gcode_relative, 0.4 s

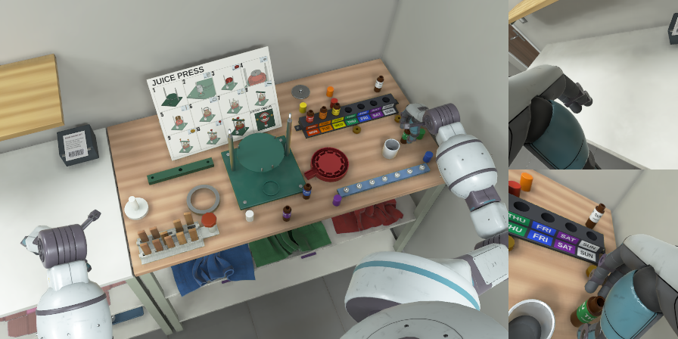R 87 -978 61, 1 0 -100, 42 -91 0, 45, tips 21 25 153, 34 91 155, 9 91 154. L 808 -34 291, 0 0 -100, -100 0 0, 119, tips 21 13 152, 30 -130 154, 6 -130 154. Base. Camera 157 163 1406, 23 -48 -84, -91 -41 -1

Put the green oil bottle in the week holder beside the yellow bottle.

T1 G91 G1 X-0.1 Y0.1 Z-5.3 A0.0 B0.0 C0.0 S44.3
T1 M100 (thumb) 0.4 1.6 0.0
T1 M100 (index) 0.0 -1.3 0.8
T1 M100 (middle) 0.5 -1.5 0.0
